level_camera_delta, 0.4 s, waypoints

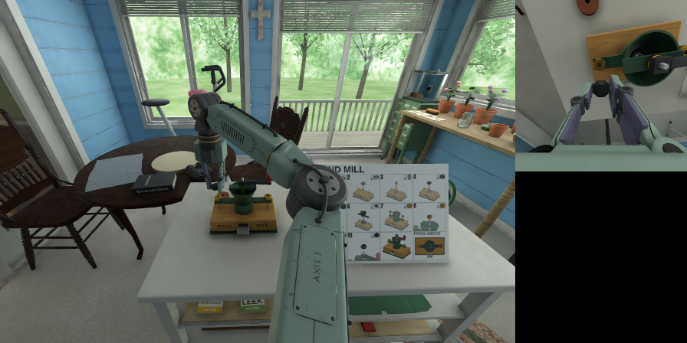R -138 363 550, -1 100 0, 99 1 -12, 27. Base. Camera 551, 0 50 87, 100 0 0

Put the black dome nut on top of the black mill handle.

R578462528500455500473
